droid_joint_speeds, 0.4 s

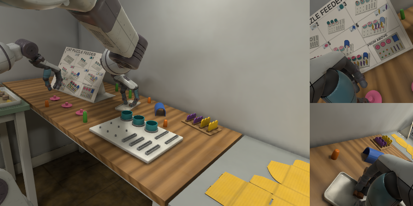R joints 70 -8 -85 43 37 -103 135, 736 104 26, 0 -1 -100, 16 -99 1, 21, tips 22 37 153, 33 79 155, 9 79 154. L joints -2 38 12 111 35 -67 10, 534 494 81, 1 0 -100, -100 -8 -1, 22, tips 21 -37 153, 34 -79 155, 9 -80 155. Torso joints 562. Base. Camera -222 -571 473, 83 44 -35, 49 -87 8

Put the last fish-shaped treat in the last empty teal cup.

[0.00, 0.01, 0.00, 0.02, 0.00, -0.01, 0.00, 0.82, 0.000, 0.000, 0.000, 0.000, 0.000, 0.000, 0.000, 0.000, 0.000, 0.00, 0.00, 0.00, 0.00, 0.00, 0.00, 0.00, 0.82, 0.000, 0.000, 0.000, 0.000, 0.000, 0.000, 0.000, 0.000, 0.000, 0.000, 0.000, 0.000, 0.000]
